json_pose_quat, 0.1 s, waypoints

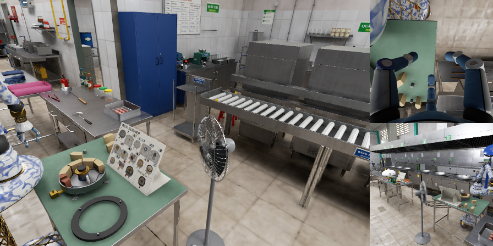R 291 214 159, 2 0 -100, 70 71 2, 64, tips 0 -40 147, 35 20 147, -35 20 147. Base. Camera -287 -1165 880, 81 40 -44, 45 -89 3
{"arm": {"position": [0.291, 0.214, 0.159], "rotation": [0.008, 0.378, 0.926, 0.005], "gripper": 0.064, "thumb": [0.000, -0.040, 0.147], "index": [0.035, 0.020, 0.147], "middle": [-0.035, 0.020, 0.147]}, "base": [0.000, 0.000, 0.000]}

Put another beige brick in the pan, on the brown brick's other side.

{"arm": {"position": [0.332, 0.147, 0.159], "rotation": [0.007, 0.284, 0.959, 0.001], "gripper": 0.063, "index": [0.034, 0.019, 0.147]}, "base": [0.000, 0.000, 0.001]}
